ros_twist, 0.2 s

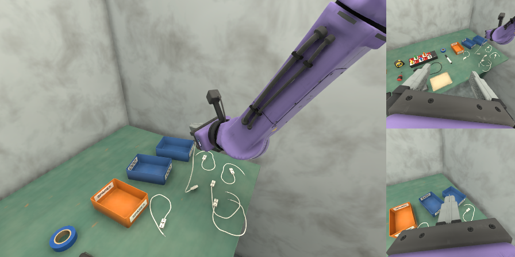R 424 -517 261, 29 -88 -38, -89 -39 23, 0. L 488 5 402, 40 -75 -52, -92 -36 -19, 94. Camera 516 -59 540, -16 -85 -51, -98 18 0

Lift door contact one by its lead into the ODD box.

right_twist: {linear: {x: 0.000, y: 0.000, z: 0.000}, angular: {x: 0.00, y: 0.00, z: 0.00}}
right_gripper: {position: 0.000}
left_twist: {linear: {x: 0.000, y: 0.000, z: 0.000}, angular: {x: 0.00, y: 0.00, z: 0.00}}
left_gripper: {position: 0.094}
